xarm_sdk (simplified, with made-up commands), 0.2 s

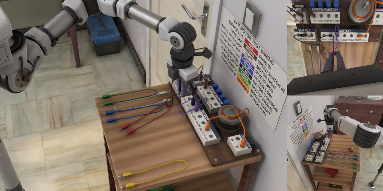R 714 -238 963, 8 0 -100, -7 -100 0, 10. Base. Camera 80 -944 1802, 41 61 -68, 83 -56 -1
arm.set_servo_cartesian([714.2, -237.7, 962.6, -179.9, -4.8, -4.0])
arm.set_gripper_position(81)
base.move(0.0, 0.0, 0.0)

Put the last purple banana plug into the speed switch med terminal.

arm.set_servo_cartesian([765.9, -233.2, 963.9, -179.8, -20.0, -10.5])
arm.set_gripper_position(4)
